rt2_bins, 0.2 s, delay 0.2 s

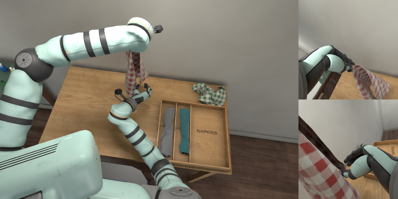R 525 -66 218, 91 16 -38, 18 -98 0, 20, tips 13 23 104, 18 55 106, 4 55 105. L 564 -15 447, 27 -9 -96, -64 -76 -11, 0, tips 12 -41 104, 19 -43 106, 3 -38 104. Base. Camera 52 -138 985, 47 3 -88, 14 -99 3

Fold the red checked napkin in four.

0 128 129 129 128 128 128 209 128 133 127 128 124 128 128 127 128 128 128 128 128 128 128 255 128 128 128 128 128 128 128 128 128 128 128 128
